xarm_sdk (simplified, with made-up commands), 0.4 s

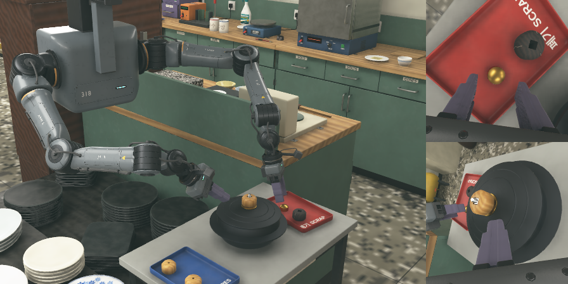R 635 100 162, 28 71 -64, 49 -68 -54, 0. L 596 389 57, 30 8 -95, 59 -80 11, 55. Base. Camera 1699 -789 921, -72 57 -39, 62 79 1
right.set_servo_cartesian([635.2, 99.5, 162.1, -139.9, -32.9, 11.1])
right.set_gripper_position(0)
left.set_servo_cartesian([596.1, 389.4, 57.1, 173.2, -16.6, 38.2])
left.set_gripper_position(496)
base.move(0.0, 0.0, 0.0)

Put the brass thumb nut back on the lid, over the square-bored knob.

right.set_servo_cartesian([635.3, 98.5, 134.0, -140.0, -32.9, 11.6])
right.set_gripper_position(11)
left.set_servo_cartesian([601.9, 391.9, 49.0, 176.3, -9.8, 37.5])
left.set_gripper_position(465)
base.move(-0.1, 0.1, 0.0)
